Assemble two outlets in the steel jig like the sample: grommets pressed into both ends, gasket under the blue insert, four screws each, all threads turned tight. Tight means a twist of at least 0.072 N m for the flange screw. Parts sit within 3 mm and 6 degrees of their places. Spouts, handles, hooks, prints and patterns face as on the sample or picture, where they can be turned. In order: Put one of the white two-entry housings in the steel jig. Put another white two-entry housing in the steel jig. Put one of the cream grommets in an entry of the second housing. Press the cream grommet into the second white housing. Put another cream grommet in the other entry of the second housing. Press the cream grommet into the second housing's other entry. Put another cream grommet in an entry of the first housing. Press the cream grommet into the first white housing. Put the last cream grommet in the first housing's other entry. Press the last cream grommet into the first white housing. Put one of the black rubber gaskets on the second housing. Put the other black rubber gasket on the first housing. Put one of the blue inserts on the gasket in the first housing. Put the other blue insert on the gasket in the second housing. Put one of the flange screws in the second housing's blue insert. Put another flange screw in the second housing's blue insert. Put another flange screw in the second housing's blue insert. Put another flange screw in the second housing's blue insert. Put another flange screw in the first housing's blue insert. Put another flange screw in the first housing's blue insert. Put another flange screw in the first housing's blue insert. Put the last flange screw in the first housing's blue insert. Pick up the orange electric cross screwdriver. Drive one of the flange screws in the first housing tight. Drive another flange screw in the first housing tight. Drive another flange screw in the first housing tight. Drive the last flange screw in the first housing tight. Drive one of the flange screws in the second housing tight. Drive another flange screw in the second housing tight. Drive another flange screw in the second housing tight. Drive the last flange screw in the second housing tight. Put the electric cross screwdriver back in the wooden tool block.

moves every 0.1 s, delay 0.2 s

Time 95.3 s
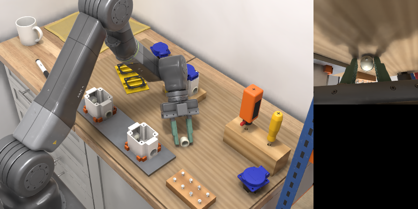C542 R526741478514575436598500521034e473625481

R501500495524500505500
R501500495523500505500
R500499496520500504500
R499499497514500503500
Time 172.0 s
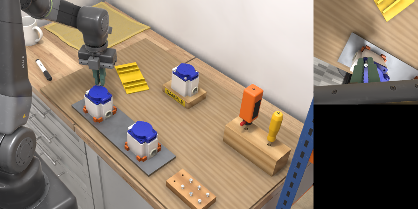C542 R458719524500600500598500478008e422595469

R500501497
R501501498
hold
R501501500
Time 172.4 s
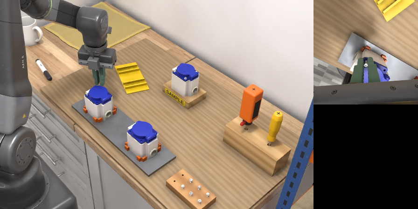C542 R458719524500600500598500478008e421595469

hold
hold
R499502499
R499504499
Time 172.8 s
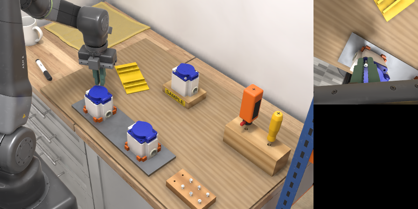C542 R458719524500600500598500478008e422595469

R500506499
hold
hold
R500502499
R500498499
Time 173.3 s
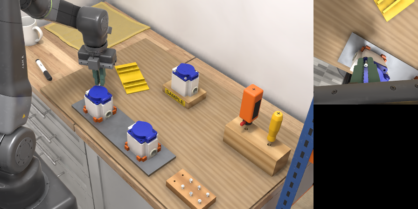C542 R458719524500600500598500478008e422595469

R500493499
R500490499
hold
R500498500
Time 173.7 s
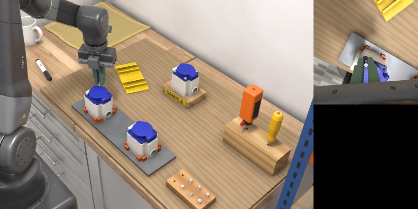C542 R458718524500600500598500478008e421595468

R500499500
hold
R499500499
R499502499
R499505500
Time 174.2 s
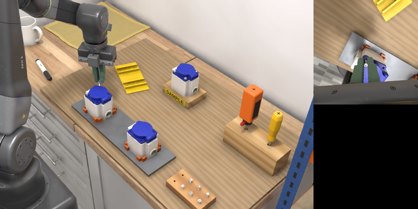C542 R458717524500600500598500478008e421595467

R500505500
R500505499
hold
hold
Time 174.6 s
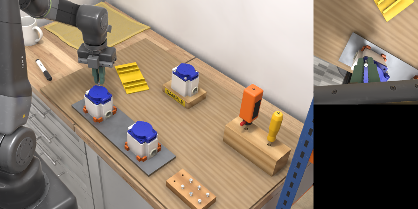C542 R458718524500600500598500478008e421595469

hold
R500503499
R500507499
R500506499
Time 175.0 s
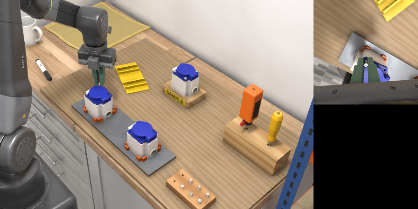C542 R458719524500600500598500478008e421595469

hold
hold
hold
hold
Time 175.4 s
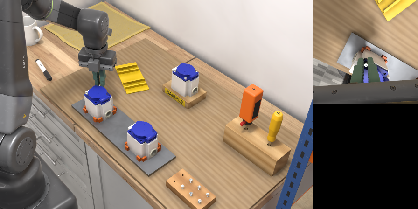C542 R458721524500600500598500478008e422596470

hold
R500499500500500500510
R500499500500500500505
hold
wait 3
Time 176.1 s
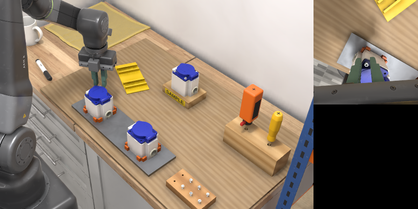C542 R458721524500600500598500478017e422596471

hold
hold
R500494499
R500484498
R504477494500502500506
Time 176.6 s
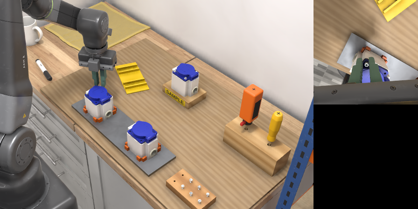C542 R458721524500600500598500478013e422596471

R510476487500505500500
R518482478500508500500
R525492469500510500500
R530499464500512500500
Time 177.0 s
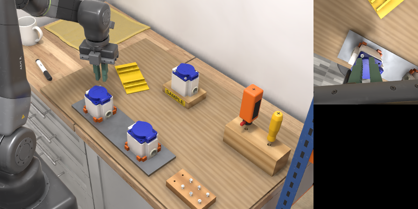C542 R461712520500600500597500474019e421594464

R533501461500514500500
R534501459500515500500
R534501459500514500500
R534502459499514499500
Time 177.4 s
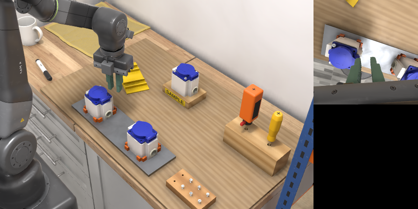C542 R474711505500600500590501456019e423592457

R534502459499515499500
R534502459499515500500
R534502459500514500500
R534502459500514499500
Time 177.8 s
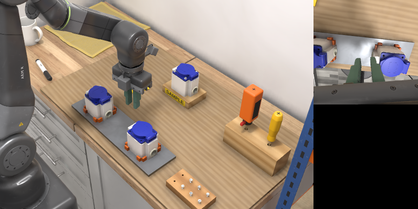C542 R488712488500600500578501438019e428592453

R535501459499514499500
R535501459499514499500
R534502460499515500500
R534502460499515500500
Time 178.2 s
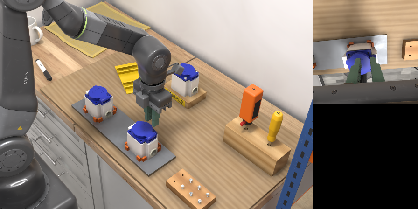C542 R503713470500600500564501423019e435593450

R534501460499514499500
R534503460500514499500
R533507460500514500500
R529517465499513500500
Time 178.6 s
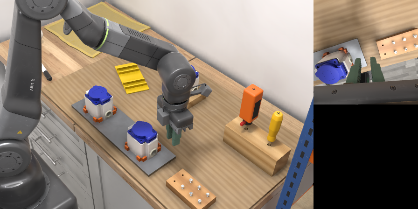C542 R518714453500600500546500411019e445596447

R523530473499510499500
R514536483499506499500
R506532492
R500521498500501499500
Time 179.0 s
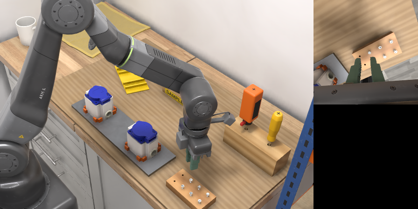C542 R529723439500600500530500405019e459601444

R499509500
R498501500500500500500
hold
hold
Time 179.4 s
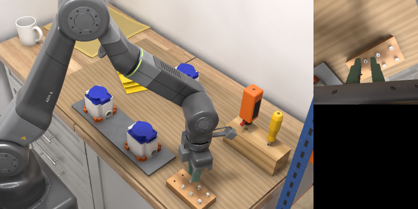C542 R530731438500600500529500404019e466606444

R499506500
R498511500
R498509501
R498503501
hold
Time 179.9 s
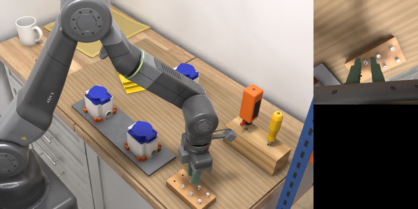C542 R530733438500600500529500404019e468607444

hold
R499500500500500500488
hold
R499499500
hold
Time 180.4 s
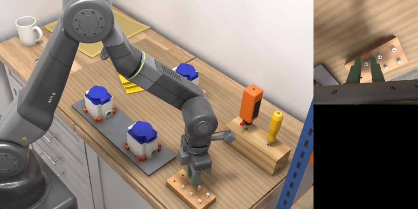C542 R530735438500600500529500404019e468607444

hold
R499499500500500499497
hold
hold
hold
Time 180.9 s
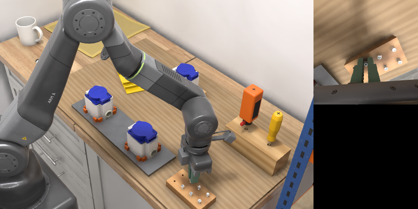C542 R530735438500600500529500404008e468607444

hold
R498499500
R497499501
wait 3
R498486500
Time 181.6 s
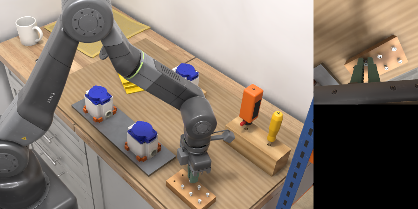C542 R530734438500600500529500404008e468607444

R497471502
R493458507
R486455515
R477462526
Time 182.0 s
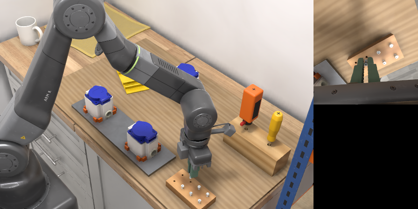C542 R529727439500600500529500404008e464604444

R469474536
R465485541
R463491543
R463493543
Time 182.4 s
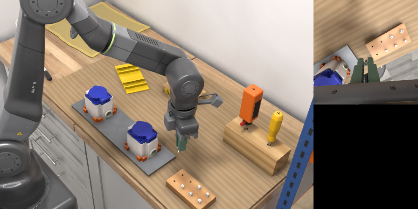C542 R519713451501600500529500404008e449597445

R463493543
R463493543
R463493543
R463493543
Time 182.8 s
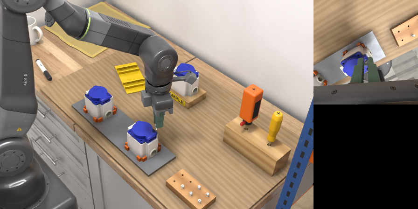C542 R506710467501600499529499404008e436593448

R464493544
R464494544
R463494543
R463494543
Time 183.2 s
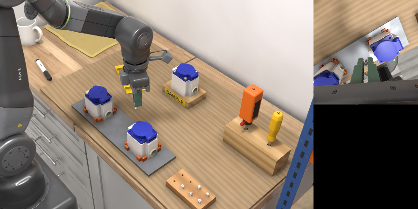C542 R488707488501600499529499404008e427591450

R465495543
R468506539
R473519533
R483527521
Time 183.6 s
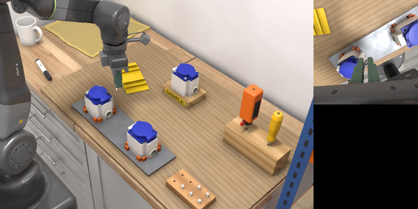C542 R473705506501600500529499404008e421591452

R493528509
R499518501
hold
hold
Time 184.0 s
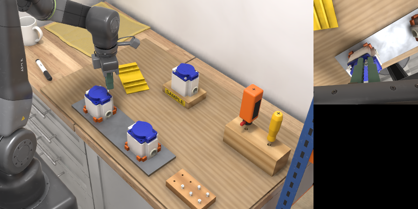C542 R467714514501600499529499404008e423593462

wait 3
R500500499
R501500499
hold
hold
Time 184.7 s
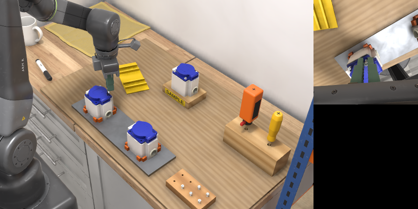C542 R467716514500600500529500404008e423594463

hold
R499503498
R499506496
R499506497
R499505498
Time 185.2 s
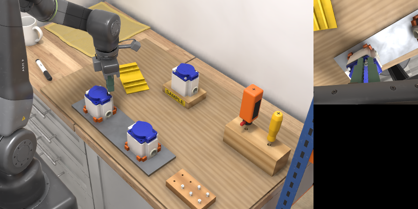C542 R467717513500600500529500404008e424594463

hold
hold
hold
R500500499
